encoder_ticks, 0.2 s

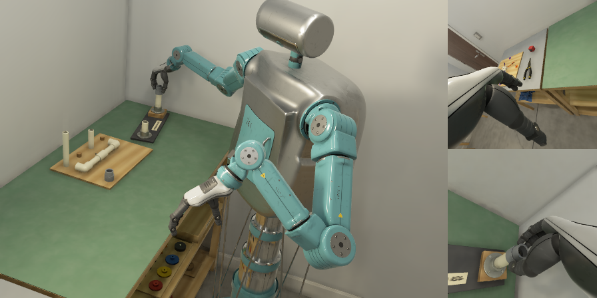R joints -16 51 64 62 38 -63 1, 172 -830 145, 0 -1 -100, 47 -88 1, 36, tips 15 21 125, 22 73 126, 4 71 125. L joints 23 48 -11 139 41 -103 41, 394 276 264, 0 0 -100, -100 0 0, 96, tips 15 12 123, 21 -106 124, 4 -106 125. Torso joints 439. Base. Camera 771 1123 988, -39 -79 -48, -92 37 13
1863,2623,2776,2755,2478,1337,2056,36,15,21,125,22,73,126,4,71,125,2315,2589,1920,3628,2515,881,2516,96,15,12,123,21,-106,124,4,-106,125,439,0,0,2048

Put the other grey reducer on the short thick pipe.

1829,2627,2797,2839,2482,1272,2099,45,15,16,125,22,77,126,4,77,125,2318,2589,1921,3628,2518,879,2516,96,15,12,123,21,-106,124,4,-106,125,438,0,0,2048
